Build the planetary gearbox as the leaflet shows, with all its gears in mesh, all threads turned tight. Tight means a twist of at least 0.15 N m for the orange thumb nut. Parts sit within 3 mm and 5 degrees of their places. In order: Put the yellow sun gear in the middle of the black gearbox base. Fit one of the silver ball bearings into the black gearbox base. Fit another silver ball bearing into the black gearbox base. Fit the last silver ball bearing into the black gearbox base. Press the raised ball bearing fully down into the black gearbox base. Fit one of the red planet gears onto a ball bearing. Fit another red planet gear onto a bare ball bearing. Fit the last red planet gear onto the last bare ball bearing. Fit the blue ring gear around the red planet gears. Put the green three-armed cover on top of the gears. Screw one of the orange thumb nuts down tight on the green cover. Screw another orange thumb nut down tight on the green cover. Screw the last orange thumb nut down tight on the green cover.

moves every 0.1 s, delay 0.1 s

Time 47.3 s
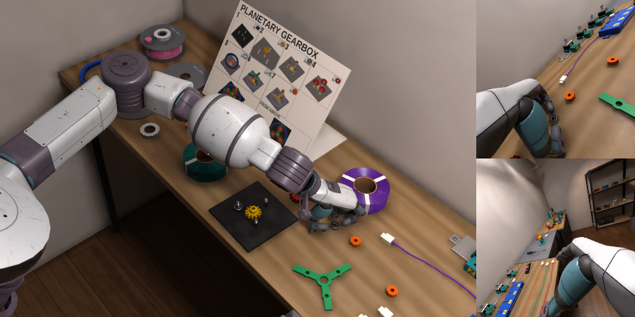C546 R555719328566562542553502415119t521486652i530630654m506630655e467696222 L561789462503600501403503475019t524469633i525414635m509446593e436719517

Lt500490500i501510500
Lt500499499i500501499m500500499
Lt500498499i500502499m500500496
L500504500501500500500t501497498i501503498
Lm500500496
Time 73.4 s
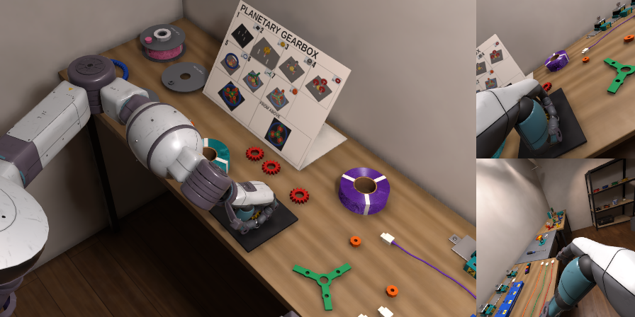C546 R554719328566562542553502415119t521486652i530630654m506630655e467696222 L513785460503600502422503438000t524454630i528430632m509446586e413732530

L500516501m500500496
L500518502
L500519502m500500497
L500520502m500499498
hold
Lm500498498
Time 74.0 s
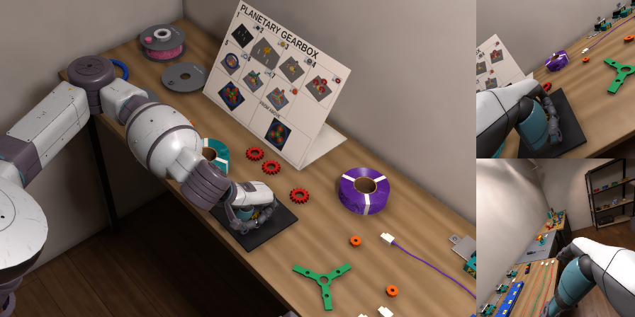C546 R554719328566562542553502415119t521486652i530630654m506630655e467696222 L513785460503600502422504438000t524454629i528430632m509445580e413732530

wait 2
L500513502500500501500t500498501i500501501
L500507502500500500500t500501500i500501500m500501501e498499501
L500501501i500499500
L500493501i500499500
L500481501
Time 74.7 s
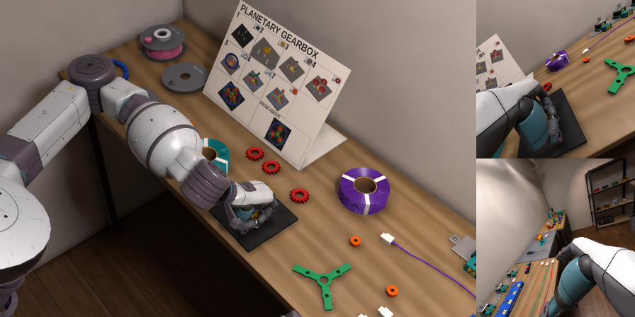C546 R555720328566562542553502415119t521486652i530630654m506630655e467696222 L513785460504600502422504438000t524455629i528430632m509445579e413731530

L499470500t500499500
L499461500m500500501e500479500
L500460499t500502502i499498502m500501507
L501472500t500503503i499497503m500502509
L500491500t500503503i499497503m500501509
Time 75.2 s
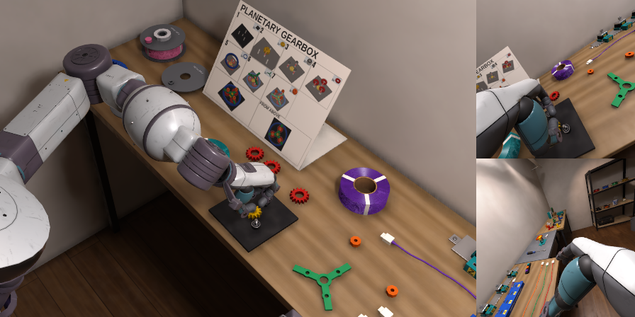C546 R555719328566562542553502415119t521486652i530630654m506630655e467695222 L512768461504600502422504438000t524456630i527428633m509446583e413724530

Lt500502502i499498502m500499507
hold
Lt500501501i500499501m500500502
Lt501505505i499494507m500501505
Lt500519516i500477517m499496526
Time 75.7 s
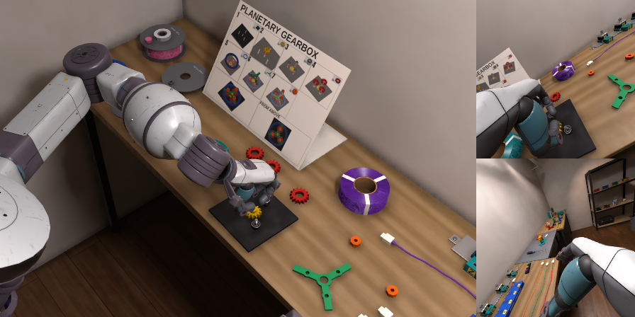C546 R555719328566562542553502415119t521486652i530630654m506630655e467696222 L512767461503600502422504438003t524459633i527425636m509446592e413723530

Lt502539520i502459519m498470552
Lt498544514i506455510m500441554
Lt499535504i507469501m501430535
Lt497519499i506486498m503455512
Lt498509498i503494499m502475501
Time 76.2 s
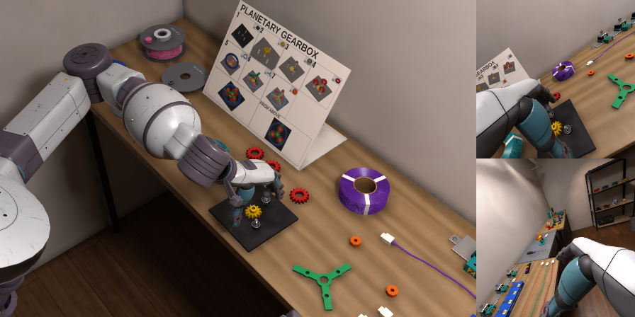C546 R555720328566562542553502415119t521486652i530630654m506630655e467696222 L512767461503600502422504438108t523507653i532373654m508385654e413723530

Lm501491500
hold
Lt500501500
L500500500500501500500t500495501i500502501m500502500
L500497501500506500500t500491501i500505501m500506500
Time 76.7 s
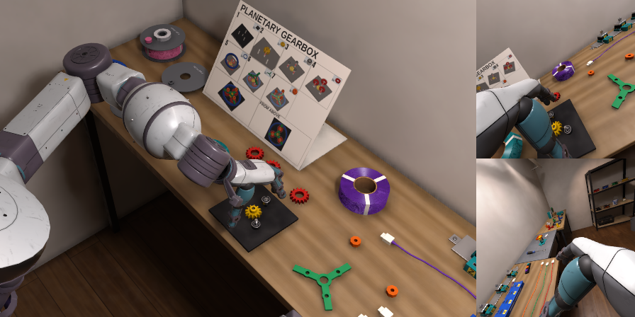C546 R555720328566562542553502415119t521486652i530630654m506630655e467696222 L512767461503600502422504438119t521513652i534370653m509370655e413723530

L500494502499510500500t500488501i500509501m500509500
L500493505499512500500t500488500i500509500m500510500
L500494508500513501500t500489500i500507499m500511500
L500495510500513501500t500489500i500507499m500511500
L500496511499512500500t500489500i500508500m500511500e479498507
